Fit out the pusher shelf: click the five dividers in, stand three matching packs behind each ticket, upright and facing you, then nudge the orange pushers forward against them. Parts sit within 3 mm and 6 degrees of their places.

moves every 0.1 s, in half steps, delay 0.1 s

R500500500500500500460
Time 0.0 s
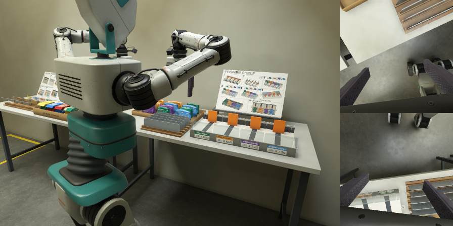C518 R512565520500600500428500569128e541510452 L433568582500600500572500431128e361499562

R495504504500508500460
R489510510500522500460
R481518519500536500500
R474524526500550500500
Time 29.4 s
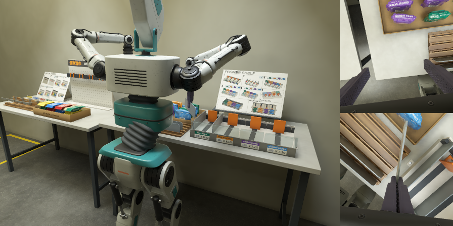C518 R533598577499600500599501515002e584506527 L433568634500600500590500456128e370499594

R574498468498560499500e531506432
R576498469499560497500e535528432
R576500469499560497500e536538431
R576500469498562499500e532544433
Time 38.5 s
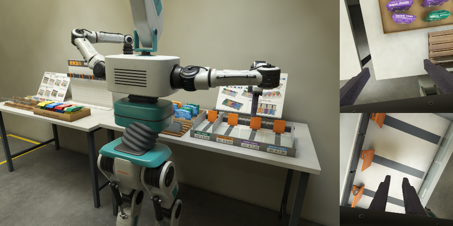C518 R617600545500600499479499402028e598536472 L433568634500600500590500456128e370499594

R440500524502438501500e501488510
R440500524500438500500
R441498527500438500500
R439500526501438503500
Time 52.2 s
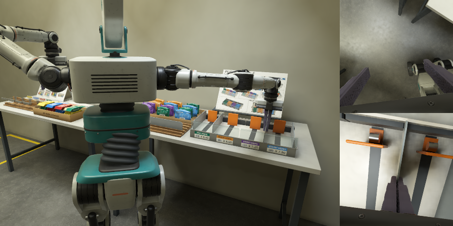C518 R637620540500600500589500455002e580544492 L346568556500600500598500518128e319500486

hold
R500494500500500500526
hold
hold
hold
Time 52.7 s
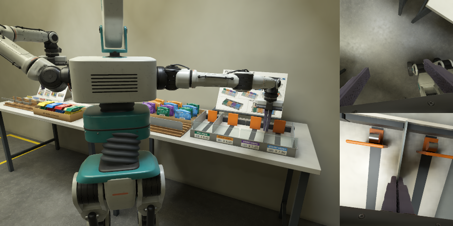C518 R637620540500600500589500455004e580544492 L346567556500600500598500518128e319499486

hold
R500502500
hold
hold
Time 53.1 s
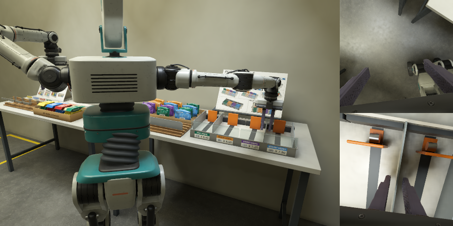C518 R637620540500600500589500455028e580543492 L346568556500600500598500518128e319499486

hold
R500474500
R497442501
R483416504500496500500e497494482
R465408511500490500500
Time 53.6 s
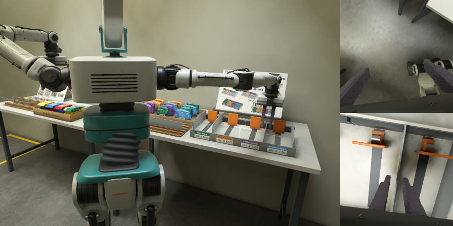C518 R637613540500600500589500455028e580542492 L346568556500600500598500518128e319499486

R430436522500480500500
R398472531500470500500
R383492536499466502500e490506463
R378498537499464502500e496510481
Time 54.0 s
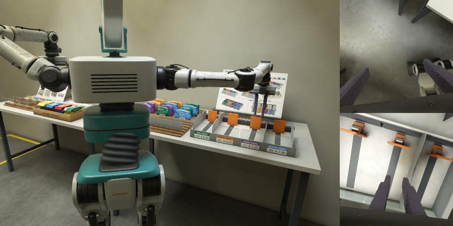C518 R626600543501600500594499465028e579541483 L346568556500600500598500518128e319499486

R378500537499464502500e497508489
R378500537501464503500e499502497
R378500537500464504500e502502508
R377500539500464504500e504502519
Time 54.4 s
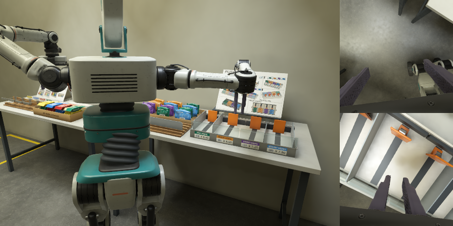C518 R597599552502600500600498495028e578542480 L346568556500600500598500518128e319499486

R377500539501464503500e506498532
R378498537499464502500e507498542
R380498538499464502500e508496555
R380500538501464503500e504498566
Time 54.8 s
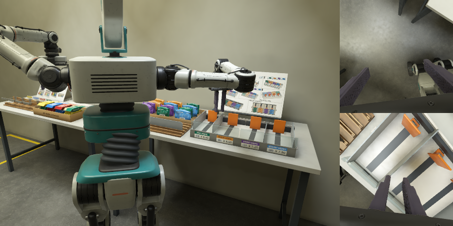C518 R571599560501600500598499522028e579542486 L346568556500600500598500518128e319499486

R381500536501466503500
R381498536501466503500
R381498536499466502500
R381498536499464502500
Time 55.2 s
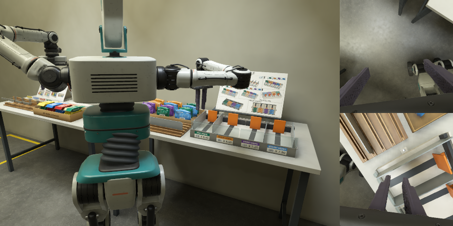C518 R545598568501600500588499547028e580541503 L346568556500600500598500518128e319499486

R382498537501464503500
R382498537501466503500
R382498537500466500500e452490611
R382498537500466500500
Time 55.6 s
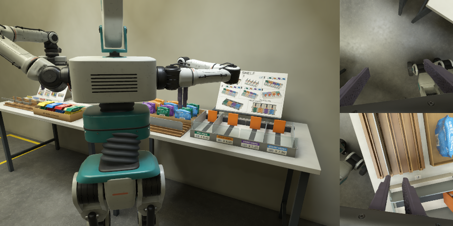C518 R518598576500600500573500569028e574540527 L346568556500600500598500518128e319499486

R385498537501466503500
R392498534501468503500
R416498525502474501500
R443498516502482501500
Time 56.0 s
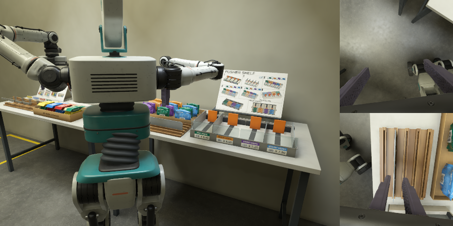C518 R493597584500600499553500585028e559538550 L346568556500600500598500518128e319499486

R471500508
hold
hold
R502500501
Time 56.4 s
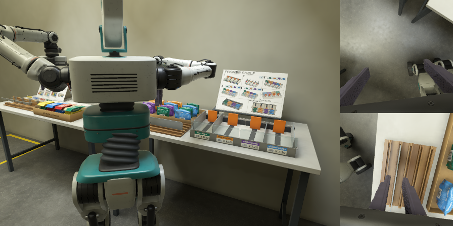C518 R485597586500600500546500589028e553538556 L346568556500600500598500518128e319499486

R502502501
R510516495
R521536489
R531554484
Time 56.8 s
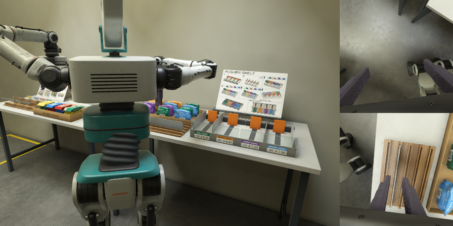C518 R486599586500600500546500589028e554539555 L346568556500600500598500518128e319499486

R538566481
R531570484e528516470
R520570491
R509564496
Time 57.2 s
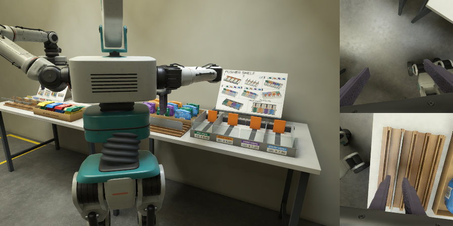C518 R493612582500600500546500589028e560543549 L346568556500600500598500518128e319499486

R503558499
R500548500
R500538500
R500522500
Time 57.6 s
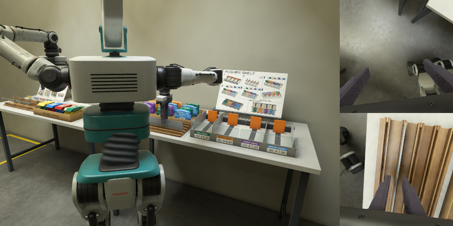C518 R494625582500600500546500589028e561547548 L346568556500600500598500518128e319499486

hold
hold
hold
R500498500500500500472
hold
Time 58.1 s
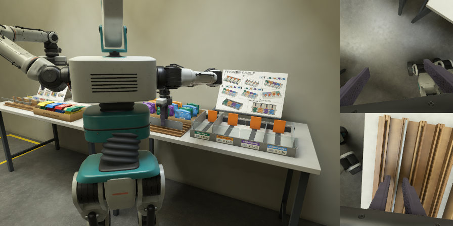C518 R494628582500600500546500589028e560548548 L346568556500600500598500518128e319499486

R500500500
hold
hold
hold
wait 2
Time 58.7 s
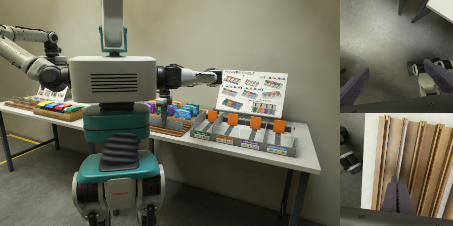C518 R494628582500600500546500589002e560548548 L346568556500600500598500518128e319499486

R500474500
R500442500
R500412500
R504394500
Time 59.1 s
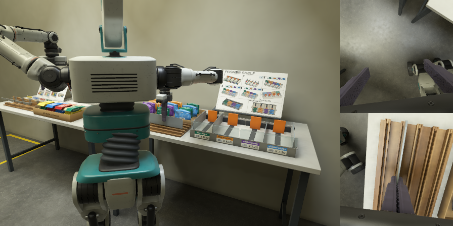C518 R494619582500600500546500589002e561547547 L346568556500600500598500518128e319499486

R528396494498510499500
R556414486498522499500
R585450477500534500500
R607482472500542500500
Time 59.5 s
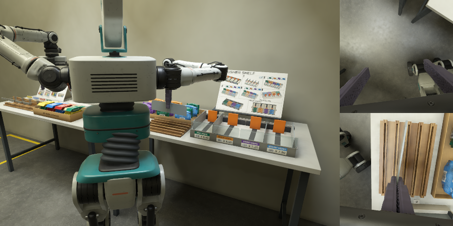C518 R503599580500600501556500583002e565540543 L346568556500600500598500518128e319499486

R618496470498544499500
R618498470498546499500
R618500470498546499500
R618498470498546499500
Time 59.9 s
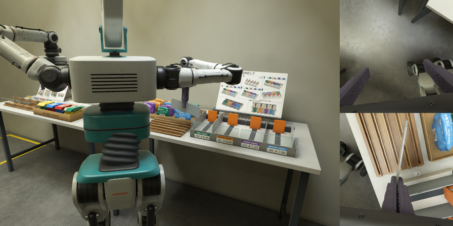C518 R528598573499600500581501559002e577540520 L346568556500600500598500518128e319499486

R618496470501546498500e512510409 Le502500501
R617498471501546498500
R617498471499544497500
R618498470498544499500
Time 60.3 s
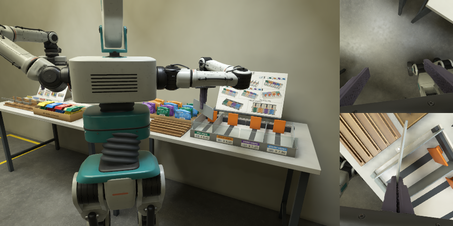C518 R554597567499600500596501528002e580542499 L346568556500600500598500518128e319499486

R618498470500546500500
R617496471499546497500e495504459
R617496471499546497500e496504472
R617498471499546497500e497502482
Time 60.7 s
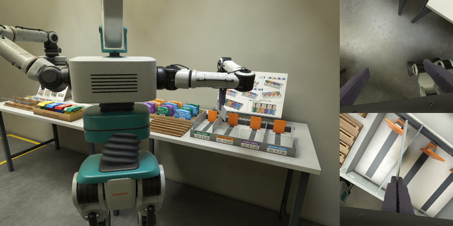C518 R580597561499600500600501493002e579542487 L346568556500600500598500518128e319499486

R614498472499544497500e498502492
R607498472499540497500
R584498479499532497500
R557498488499522497500
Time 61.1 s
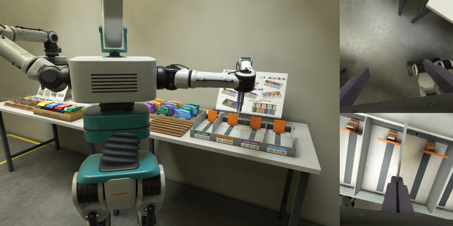C518 R604596554499600500592501462002e579542485 L346568556500600500598500518128e319499486

R526498495501510498500
R507500500
hold
hold
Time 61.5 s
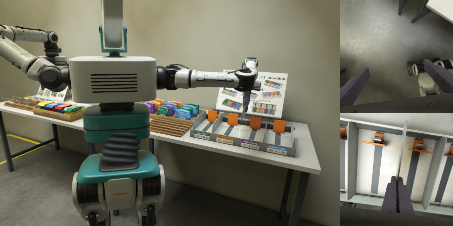C518 R610596553500600500589500455002e579541486 L346568556500600500598500518128e319499486

hold
hold
R500526500
R500554500
R500566500e498508496
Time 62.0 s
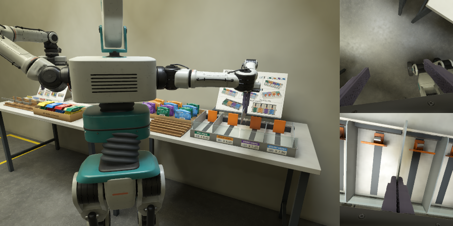C518 R610600553500600500590500455002e579541485 L346568556500600500598500518128e319499486

R499564502500502500500e501510503
R502556504e501506506
R503548507e500504504
R503542507
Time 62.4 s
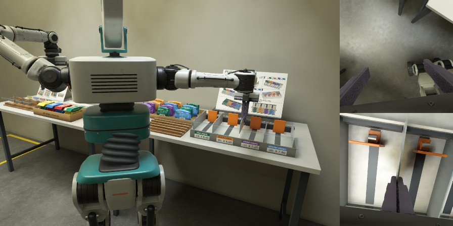C518 R610614554500600500589500455002e579543486 L346568556500600500598500518128e319500486

R501536506
R501522506
R501508506
hold
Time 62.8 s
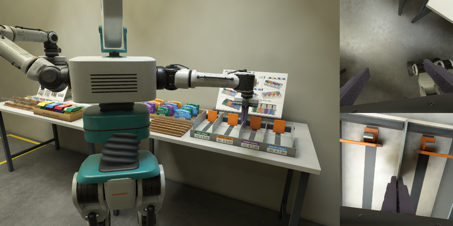C518 R610620554499600499589500455002e579543486 L346568556500600500598500518128e319499486

hold
R503516507
R503530507
R503532507
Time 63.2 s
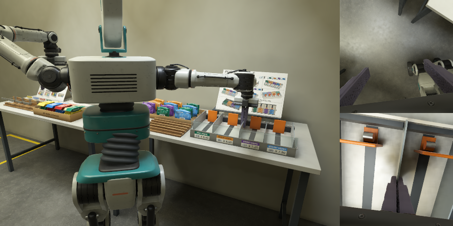C518 R610620554499600499589500454002e579543487 L345568556500600500598500518128e319499486

hold
hold
hold
R502512504
R501498503
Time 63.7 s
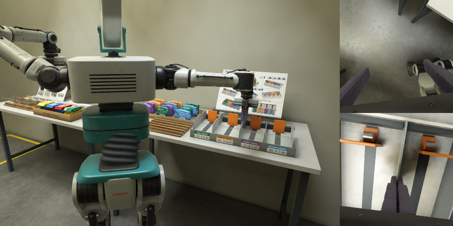C518 R610620554500600499589500454002e579543487 L345568556500600500598500518128e319499486

R501494503
hold
hold
hold
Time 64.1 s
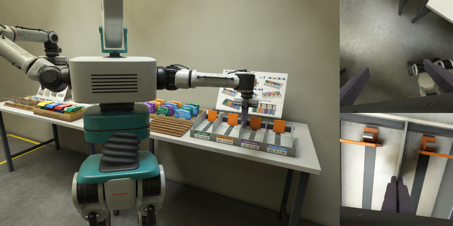C518 R610620554500600499589500455002e579543486 L346568556500600500598500518128e319499486

R501494503501500498526
hold
hold
hold
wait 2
